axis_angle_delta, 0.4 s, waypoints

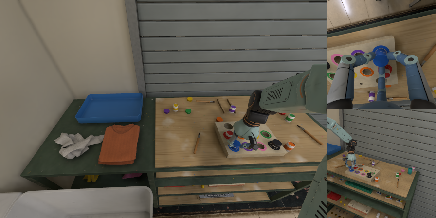R 390 -147 79, 0 0 -100, 66 75 0, 30, tips 0 -24 145, 18 11 145, -20 12 145. Base. Camera 63 206 621, 73 -3 -69, -5 -100 0

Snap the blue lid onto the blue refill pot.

position: 0.0 0.0 0.2; gripper: 1.5; thumb: 0.0 2.2 -1.0; index: -2.7 -1.6 -1.8; middle: 2.7 -1.6 -1.7
base: 0.0 0.0 0.0
